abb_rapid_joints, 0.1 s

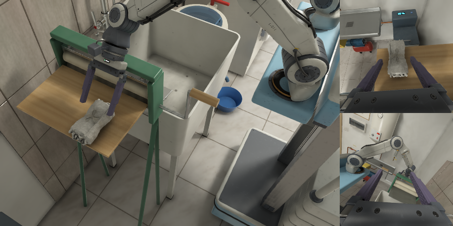R joints 19 14 110 70 110 33, 596 -65 792, -16 98 -7, 93 17 32, 80. L joints 22 40 90 124 -48 107, 728 531 523, 0 67 -75, 100 1 1, 80. Torso joints 780. Camera 326 888 1185, 26 -53 -81, -87 -49 3
T_ROB_R: MoveAbsJ [18.5,13.7,110.1,70.4,110.3,33.0], vmax, fine, tool0;
T_ROB_R: g_MoveTo 80.0;
T_ROB_L: MoveAbsJ [22.3,39.5,89.6,124.2,-48.3,106.7], vmax, fine, tool0;
T_ROB_L: g_MoveTo 80.0;
Set_torso [780.2];

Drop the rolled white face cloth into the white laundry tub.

T_ROB_L: MoveAbsJ [24.6,43.9,88.7,120.5,-44.3,108.8], vmax, fine, tool0;
